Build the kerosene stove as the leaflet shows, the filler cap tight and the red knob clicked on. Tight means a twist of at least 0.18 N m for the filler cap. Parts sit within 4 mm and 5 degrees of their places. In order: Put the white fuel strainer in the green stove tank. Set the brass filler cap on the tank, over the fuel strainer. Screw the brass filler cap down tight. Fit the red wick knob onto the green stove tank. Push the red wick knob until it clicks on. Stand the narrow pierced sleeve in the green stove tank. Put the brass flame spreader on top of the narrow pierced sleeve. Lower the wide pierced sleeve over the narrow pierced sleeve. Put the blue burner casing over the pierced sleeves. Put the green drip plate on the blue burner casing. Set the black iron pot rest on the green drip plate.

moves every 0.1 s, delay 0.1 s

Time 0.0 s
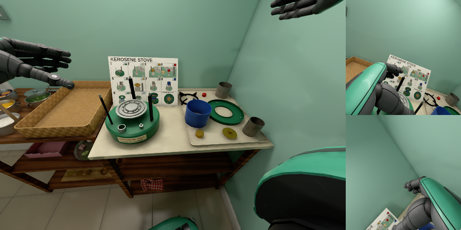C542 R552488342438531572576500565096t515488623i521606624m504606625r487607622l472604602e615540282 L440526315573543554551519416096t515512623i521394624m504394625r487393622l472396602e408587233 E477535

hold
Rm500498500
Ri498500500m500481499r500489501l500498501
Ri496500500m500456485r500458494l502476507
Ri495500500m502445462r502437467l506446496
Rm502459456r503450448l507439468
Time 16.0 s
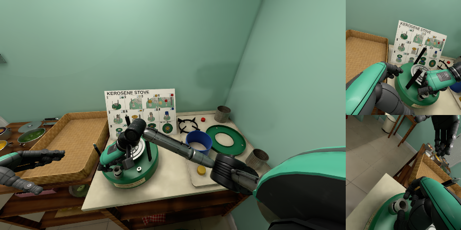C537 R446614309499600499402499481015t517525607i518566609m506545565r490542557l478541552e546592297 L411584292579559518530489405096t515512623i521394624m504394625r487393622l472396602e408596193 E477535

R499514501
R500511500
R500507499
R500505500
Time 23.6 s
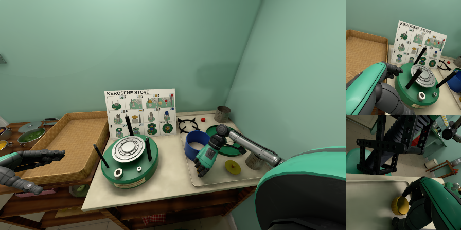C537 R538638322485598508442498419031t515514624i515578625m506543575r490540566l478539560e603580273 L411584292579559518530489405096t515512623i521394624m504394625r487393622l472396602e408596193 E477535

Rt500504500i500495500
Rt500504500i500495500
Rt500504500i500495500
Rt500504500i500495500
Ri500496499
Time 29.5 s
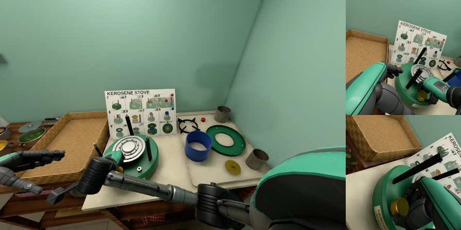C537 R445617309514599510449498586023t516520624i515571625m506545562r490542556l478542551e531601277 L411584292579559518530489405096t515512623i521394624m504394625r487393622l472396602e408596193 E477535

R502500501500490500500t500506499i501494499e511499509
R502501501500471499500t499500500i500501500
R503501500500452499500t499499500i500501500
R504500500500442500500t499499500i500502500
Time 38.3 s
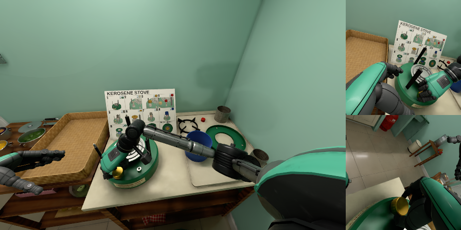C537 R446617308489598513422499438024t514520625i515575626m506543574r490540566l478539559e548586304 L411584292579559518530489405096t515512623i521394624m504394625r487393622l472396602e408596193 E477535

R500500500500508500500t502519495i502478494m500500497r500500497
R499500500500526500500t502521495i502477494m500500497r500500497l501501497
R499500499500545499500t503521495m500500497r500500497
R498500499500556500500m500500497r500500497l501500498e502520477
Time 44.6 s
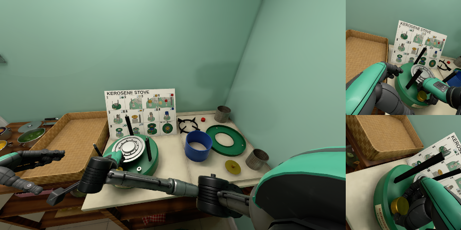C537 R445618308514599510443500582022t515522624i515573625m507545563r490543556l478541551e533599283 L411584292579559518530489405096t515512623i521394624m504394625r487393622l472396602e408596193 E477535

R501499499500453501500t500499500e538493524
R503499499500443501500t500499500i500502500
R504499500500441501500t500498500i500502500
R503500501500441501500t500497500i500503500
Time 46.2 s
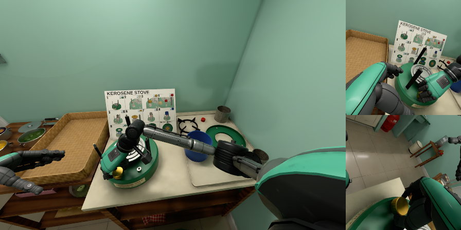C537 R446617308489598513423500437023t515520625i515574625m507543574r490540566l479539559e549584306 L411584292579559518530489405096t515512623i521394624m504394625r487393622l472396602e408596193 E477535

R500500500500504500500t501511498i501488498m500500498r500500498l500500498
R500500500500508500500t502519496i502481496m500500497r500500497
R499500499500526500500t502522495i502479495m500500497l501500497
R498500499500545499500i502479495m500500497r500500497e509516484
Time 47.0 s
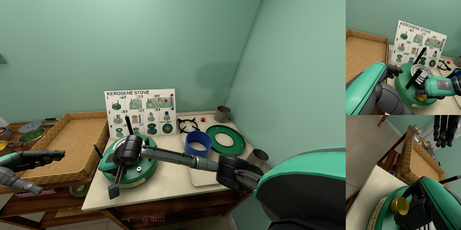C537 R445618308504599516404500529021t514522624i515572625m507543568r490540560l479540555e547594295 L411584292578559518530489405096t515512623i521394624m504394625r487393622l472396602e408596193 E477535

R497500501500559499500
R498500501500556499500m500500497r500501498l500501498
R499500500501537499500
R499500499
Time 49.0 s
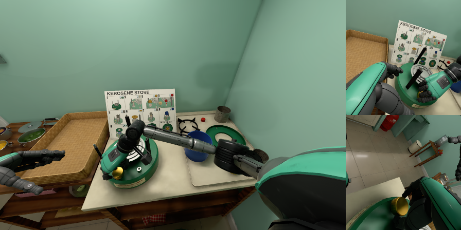C537 R446618308488598513424499435028t514517624i515577625m507543573r491540563l478540556e549583306 L411584292579559518530489405096t515512623i521394624m504394625r487393622l472396602e408596193 E477535

hold
Rr500500502l501499503
hold
R500500501
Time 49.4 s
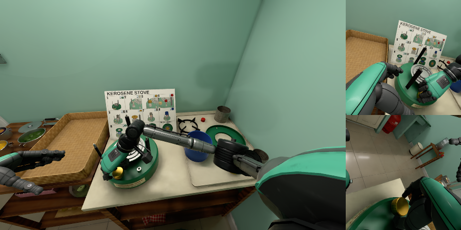C537 R446618308488598513425499434028t515517624i515577625m506543574r491540566l479539559e549583306 L411584292579559518530489405096t515512623i521394624m504394625r487393622l472396602e408596193 E477535

R500501501
hold
hold
hold
R501499500500502500500t500505500i500495500
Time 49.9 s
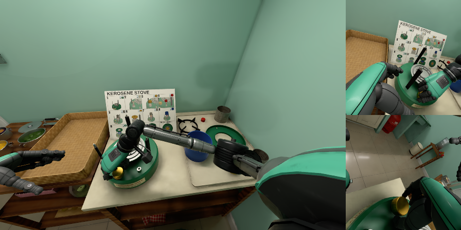C537 R446618308488598513425499434028t515517624i515577625m506543574r491540566l479539559e549583306 L411584292579559518530489405096t515512623i521394624m504394625r487393622l472396602e408596193 E477535

R500499500500503500500
R500500500500504500500t500505500i500495500
R500500500500504500500t500504500i500500499
R500500500500504500500t501504499i501495499
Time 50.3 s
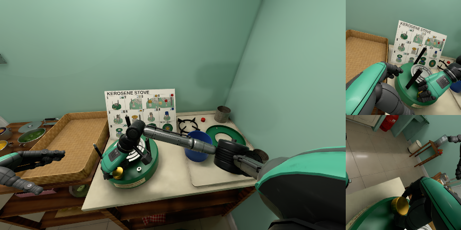C537 R446618308489598513421499438023t514521624i515575625m506543574r491540566l479539559e550584306 L411584292579559518530489405096t515512623i521394624m504394625r487393622l472396602e408596193 E477535

R500500500500508500500t502512498i502486498m500500498r499501498l500500498
R499500499500526499500t502519495i502479495m501500497r500500497e508510491
R499501499500545499500t502520495i502479495m501500497r500500497l501500497
R498500499500556500500t502521495i502478495m500500497r500500497
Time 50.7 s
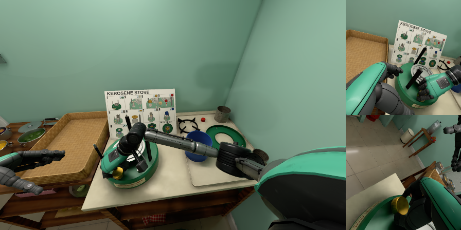C537 R446618308493599515409500459021t514522624i515573625m506543571r490540564l479539558e551585305 L411584292579559518530489405096t515512623i521394624m504394625r487393622l472396602e408596193 E477535

R498500499500559500500m500500497r500500497l501501498
R497500500500559500500m500500497r500500497l500500498
R497501501501559499500m500500497r500500497l500500498
R498501501501559499500
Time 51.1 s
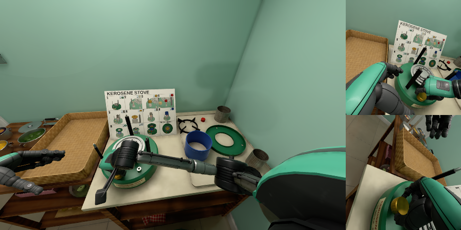C537 R445618308507599514412500548021t514522624i515572625m506543567r490540560l479539555e545595293 L411584292578559518530489405096t515512623i521394624m504394625r487393622l472396602e408596193 E477535

R498501501500556499500t503521494m500500497r500501497l500501498
R499500500500537499500
hold
Rt504522494m500501498r499501499l500501498
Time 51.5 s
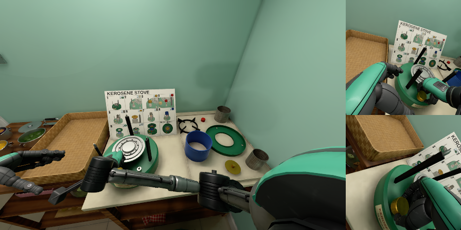C537 R445618308514599508449500586021t514522624i515572625m506543564r491541557l479540553e533598285 L411584292579559518530489405096t515512623i521394624m504394625r487393622l472396602e408596193 E477535

hold
hold
Rt502522494m500501499r500501499
hold
R499500499
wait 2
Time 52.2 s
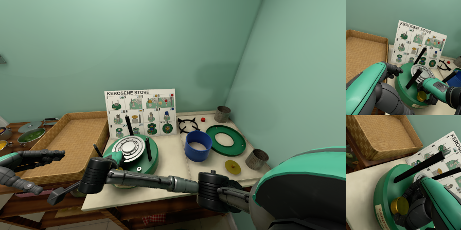C537 R445618308514599509449500586022t515522624i515572625m506545562r490542556l478541551e532598285 L411584292578559518530489405096t515512623i521394624m504394625r487393622l472396602e408596193 E477535

R500500499500496500500t502516496i502484496r500501500
R500500499500489500500t501506499i501494499
R501500499500471500500t500499500i500501500r500499500
R502500499500453500500r500499500
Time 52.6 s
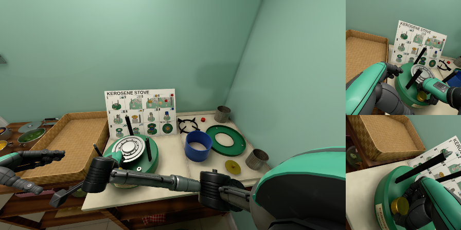C537 R445618308512599511433500575023t515521624i514574625m506545562r490543556l478541551e537598288 L411584292579559518530489405096t515512623i521394624m504394625r487393622l472396602e408596193 E477535

R502500499500443500500t500498500i500501500
R503500500500441501500t500498500i501501500
R503499501500441501500t500496500i501503500
R503499502499441501500
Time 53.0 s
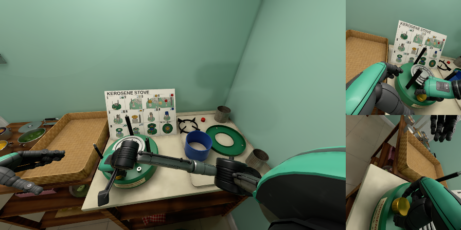C537 R445618308502598517401500513026t515519624i515575626m506545562r490542556l478541551e548594295 L411584292579559518530489405096t515512623i521394624m504394625r487393622l472396602e408596193 E477535

R502498502499441501500t500498500m500499504r500499502l500499502
R502498502499445501500m500499506r500499506l500498505
R501498502499464502500i500499500m500500506l500499504
R500499501499485501500m500500506
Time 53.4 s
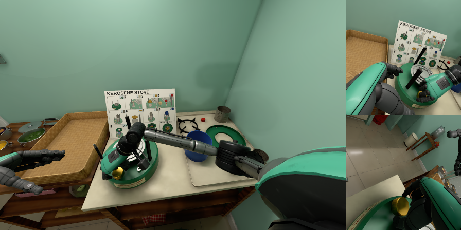C537 R446618308488598513423499437029t515516624i515577626m506544568r490541561l478540555e550583306 L411584292579559518530489405096t515512623i521394624m504394625r487393622l472396602e408596193 E477535

Rm500500505r500500502l501500502
Rm500499505r500500502
R501500500500500500500r500500502l500500502
R500500500r500500502l500500502
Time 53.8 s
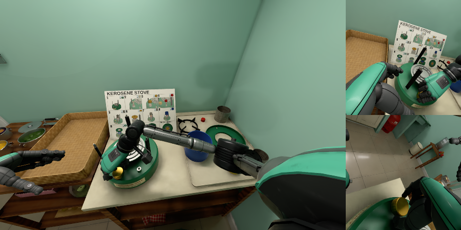C537 R446618308488598513424499435029t515516624i515577626m506543574r490541564l478540557e549583307 L411584292579559518530489405096t515512623i521394624m504394625r487393622l472396602e408596193 E477535

R500500500500501500500t500505500i500494500r500500502l500499503
R500500500500502500500
R500500500500503500500t500505500i500494500
R500500500500504500500t501500500i500498499
R500500500500504500500t501508499i501490498m500500499r500500499l501501499
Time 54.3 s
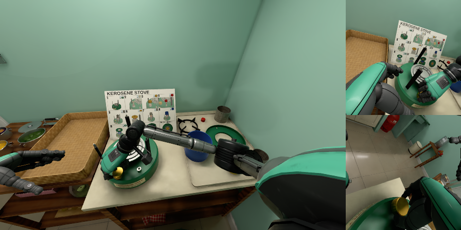C537 R446618308488598513423499436024t515519624i515573626m506543574r490541566l478539560e549583306 L411584292579559518530489405096t515512623i521394624m504394625r487393622l472396602e408596193 E477535

R500500500500504500500t502516497i502483496m500500497r500500497l501500497
R500500500500516499500t502522495i503478494l501500497
R499500499500537499500m500500497r500500497l501500497
R498500499500552499500t502521495i502478494m500500497r500500497l501500497
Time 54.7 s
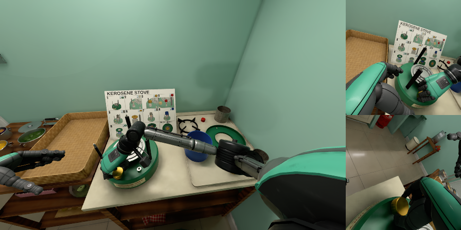C537 R446618308491599515413500451021t515521624i516571625m506543571r490541563l479539557e552585305 L411584292579559518530489405096t515512623i521394624m504394625r487393622l472396602e408596193 E477535

R498500499500558500500m500500497
R498500499500559500500m500500497r500500497l500500498e483525473
R498500500500559500500
R498500500500559500500m500500497r500501497l500501498
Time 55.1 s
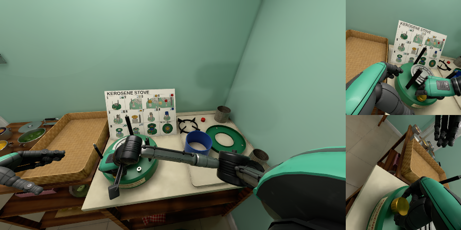C537 R445618308503599516402500519021t514521624i515571625m506543568r491540560l480539554e550592298 L411584292579559518530489405096t515512623i521394624m504394625r487393622l472396602e408596193 E477535

R498500500500560499500
R498499500501547499500m500500497
R499499499501525499500m500501498r499501498l500501499
hold
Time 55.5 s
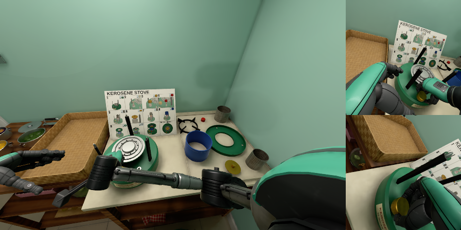C537 R445618308513599509447499585021t514521624i515571625m507544565r491541557l479540552e533598286 L411584292579559518530489405096t515512623i521394624m504394625r487393622l472396602e408596193 E477535

hold
R500499498500496499500t502516496i502483496m500501499r500501500
R500499498500489499500t501505499i501494499m500500499r501500500
R501500498500473500500t500499500i500501500m500499500e523496515
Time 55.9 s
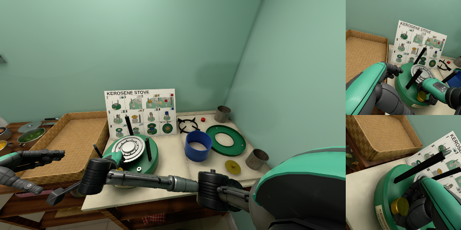C537 R445618308514599509446499584022t514521624i514572625m506545563r490542556l479541551e533598286 L411584292579559518530489405096t515512623i521394624m504394625r487393622l472396602e408596193 E477535

R502500499500458500500t500498500m500499501r500499500
R503499499500450500500t500498500i501501500
R503499500500448500500t499498500i500501500
R503499500500447501500t499497500i500502500
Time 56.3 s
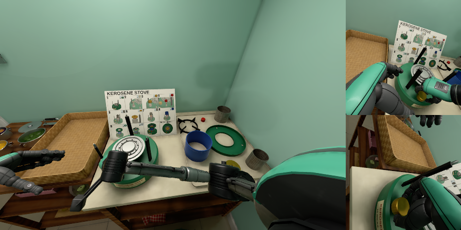C537 R445618308508598515413500549025t515519624i515574625m507544564r490541557l479541551e544595293 L411584292579559518530489405096t515512623i521394624m504394625r487393622l472396602e408596193 E477535

R502500501499451501500i500502500
R501499501499468501500t500499500m500500502r500500501l500499501
Rt501500500m500499505r500499502l501498503
Rm500500506r500499506l500499505
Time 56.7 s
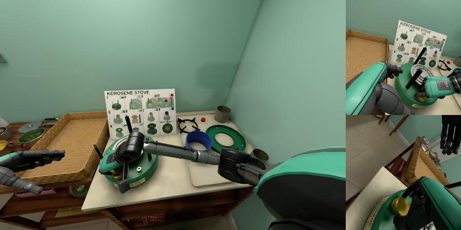C537 R445618308497598517401500486029t514516624i515576625m506544565r490541557l479540552e552588302 L411584292579559518530489405096t515512623i521394624m504394625r487393622l472396602e408596193 E477535

Rm500500506r500499504
Rt500503500i500497500m500500506r500500507l500500505
R500500500500501500500t500505500i500494500
R500500500500503500500
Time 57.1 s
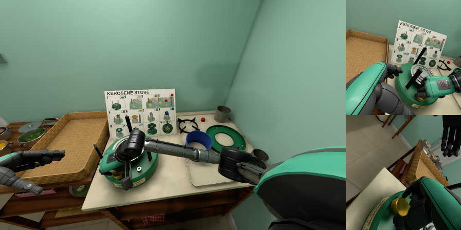C537 R445618308497599517401499486026t515518624i515575625m506543573r491540564l479539558e552588302 L411584292579559518530489405096t515512623i521394624m504394625r487393622l472396602e408596193 E477535

R500500500500504500500t500499500i500497500
R500500500500504500500t501510499i501490498m500500499r500500499l500500499
R500500500500504500500t502521496i503479495m500500497r500500497l500500498
R500500500500507500500t503529492i504472491l501500497
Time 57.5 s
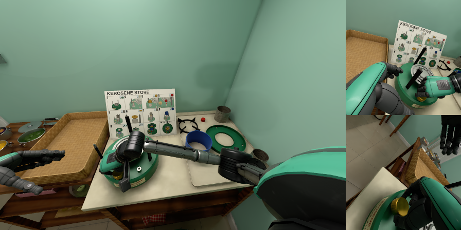C537 R445618308498599517400499491022t515520624i515572625m507543574r491540566l479539559e552589301 L411584292579559518530489405096t515512623i521394624m504394625r487393622l472396602e408596193 E477535

R499500500500523500500m500500497r500500497
R499500500500540499500t504529491i504471490m500500497r500500497l501501497
R498500500500549499500m500500497
R498500500500551500500m500500497r499500497l500500498
